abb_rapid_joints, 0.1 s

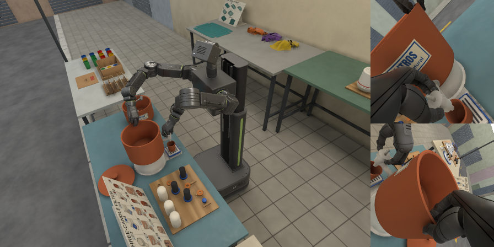R joints 104 33 -100 84 120 -52 -55, 581 -47 984, 29 2 -96, -6 100 1, 0, tips 13 30 104, 20 43 106, 5 43 105, -9 36 47, -18 35 43. L joints 128 15 -131 134 61 -63 129, 407 46 889, 0 0 -100, -100 -5 0, 25, tips 12 -20 104, 20 -58 106, 5 -57 105, -9 -34 48, -18 -34 44. Torso joints 634. Base. Camera 632 1046 1858, -25 -71 -66, -90 41 -11
T_ROB_R: MoveAbsJ [104.2,32.9,-99.9,84.3,119.8,-52.1,-54.9], vmax, fine, tool0;
T_ROB_R: g_MoveTo 0.5;
T_ROB_R: Set_thumb [12.6,29.8,103.8];
T_ROB_R: Set_index [19.8,42.7,105.6];
T_ROB_R: Set_middle [5.1,43.1,105.0];
T_ROB_R: Set_ring [-8.7,36.0,47.1];
T_ROB_R: Set_little [-18.4,35.1,42.7];
T_ROB_L: MoveAbsJ [128.2,14.7,-130.7,134.5,61.2,-63.3,128.8], vmax, fine, tool0;
T_ROB_L: g_MoveTo 24.9;
T_ROB_L: Set_thumb [11.8,-20.1,104.2];
T_ROB_L: Set_index [20.3,-57.8,105.8];
T_ROB_L: Set_middle [5.3,-57.3,104.9];
T_ROB_L: Set_ring [-8.6,-34.3,48.0];
T_ROB_L: Set_little [-17.9,-33.7,43.7];
Set_torso [634.1];
Set_base [0.0,0.0,0.0];

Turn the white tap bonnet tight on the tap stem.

T_ROB_R: MoveAbsJ [104.3,32.8,-99.9,84.3,119.8,-52.3,-54.8], vmax, fine, tool0;
T_ROB_R: g_MoveTo 0.0;
T_ROB_R: Set_thumb [20.8,76.9,65.7];
T_ROB_R: Set_index [10.0,10.9,82.7];
T_ROB_R: Set_middle [3.1,21.2,89.8];
T_ROB_R: Set_ring [-9.0,35.5,46.8];
T_ROB_R: Set_little [-18.1,35.1,42.6];
T_ROB_L: MoveAbsJ [127.9,22.0,-132.7,136.8,51.7,-54.2,114.3], vmax, fine, tool0;
T_ROB_L: g_MoveTo 9.4;
T_ROB_L: Set_thumb [13.7,-34.3,101.0];
T_ROB_L: Set_index [18.9,-48.8,103.7];
T_ROB_L: Set_middle [5.4,-51.4,103.5];
T_ROB_L: Set_ring [-8.8,-34.5,47.7];
T_ROB_L: Set_little [-17.5,-33.2,44.1];
